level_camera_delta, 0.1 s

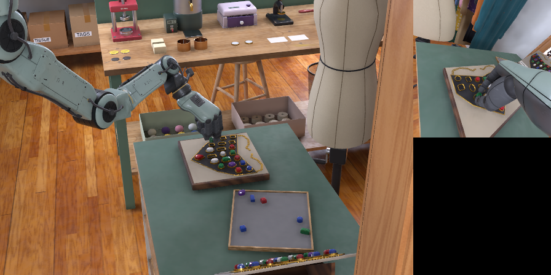R -14 932 1644, 11 99 7, 80 -5 -60, 2, tips 19 41 149, 22 72 150, 8 53 85, -13 49 75. Camera 993, -1 49 87, 100 3 0

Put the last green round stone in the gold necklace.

R501504499501500501498t501504499i500497499m500500500r500500500
